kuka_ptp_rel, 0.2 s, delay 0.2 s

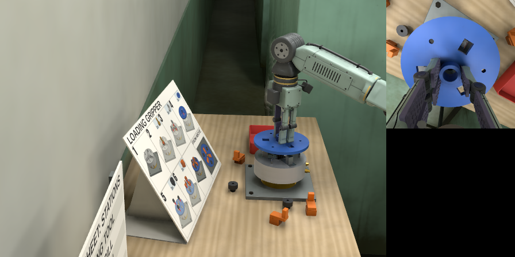R joints -90 111 69 97 -114 -107 -62, 595 279 1017, 0 1 -100, 74 -67 0, 30. Torso joints 587. Base. Camera 291 1678 1656, 34 -85 -40, -93 -38 0

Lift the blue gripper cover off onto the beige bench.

PTP_REL {A1 2.14, A2 0.76, A3 0.22, A4 -1.84, A5 -0.21, A6 -0.40, A7 -0.52}
GRIP(21.1)
